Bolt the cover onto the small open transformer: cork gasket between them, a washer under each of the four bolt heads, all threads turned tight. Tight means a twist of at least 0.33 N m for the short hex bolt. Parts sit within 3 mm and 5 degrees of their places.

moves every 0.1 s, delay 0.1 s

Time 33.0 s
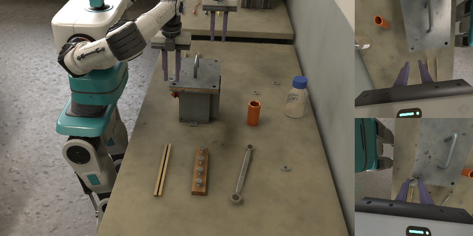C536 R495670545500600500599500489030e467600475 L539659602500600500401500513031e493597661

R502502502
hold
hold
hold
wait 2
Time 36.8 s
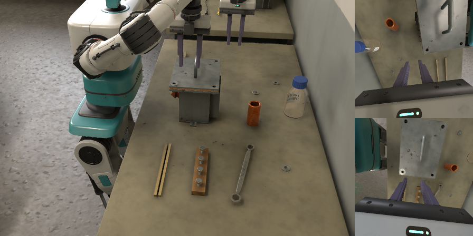C536 R508653541500600500599500485047e475595474 L553658596500600500401500516031e510597656

hold
hold
hold
R499498500 L501501501500499500515
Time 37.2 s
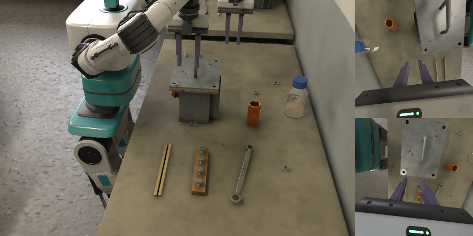C536 R508653541500600500599500485047e474595474 L553658596500600500401500516031e509597657

R500490500 L509508504499497500500
R500481497 L518516508498493501500
R498481488 L527522512496485501500
R497488478 L533527513493478500500
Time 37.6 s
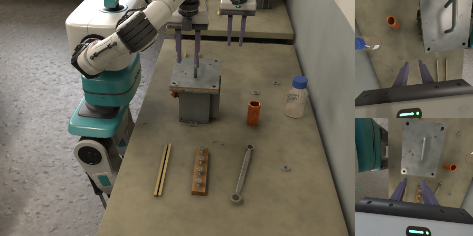C536 R508648540500600500599500485047e472593473 L558663598499600498400500508046e511601658

R496502472 L536529513492475499500
R496513473 L537529515493475498500
R497514479 L537529515493475497500
R498509486 L538529515493475497500
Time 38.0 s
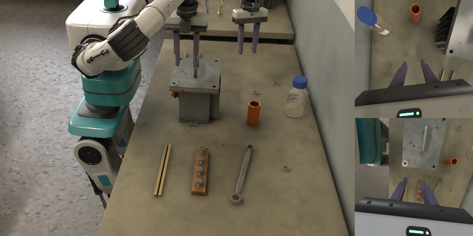C536 R506650529500600501599500485047e467599465 L574676604504599487404500471046e514610662

R499504494 L538529516493475496500
L538529516494475495500
L538528516495475495500e504514500
R500500500 L538528516495475495500e504514497
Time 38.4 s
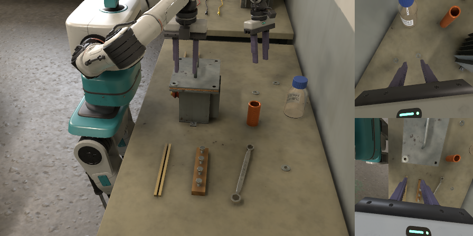C536 R506651526500600500599500485047e467600464 L591689611515597481422500437046e517618663

L538528516495475494500
L538529516496476493500
L533529514497480494500
L526529511498486495500
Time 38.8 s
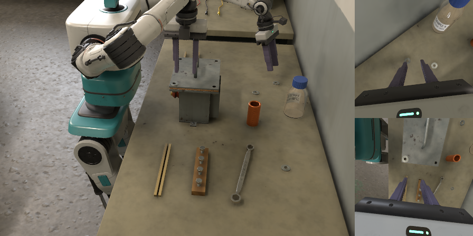C536 R506651526500600500599500485047e467600464 L607701619529594483450500413046e520626659

L517523507499492497500
L509516503
L504508501
hold
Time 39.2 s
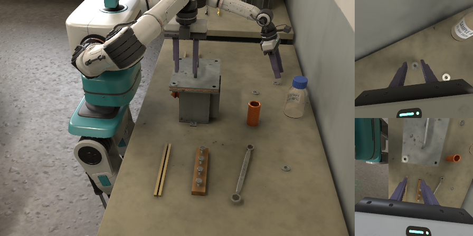C536 R506651526500600500599500485047e467600464 L613711622534593485459500409046e521632656

hold
hold
hold
hold
L499508499
